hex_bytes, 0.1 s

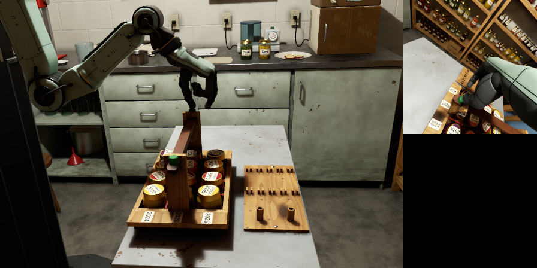R -19 321 1001, -2 100 1, 99 2 -11, 11, tips 18 35 148, 21 78 150, 8 53 89, -14 48 80. Base. Camera 531, -2 38 92, 100 5 0

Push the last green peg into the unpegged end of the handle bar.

800800800800800800E4F800800800800800800800800800800800800800800800
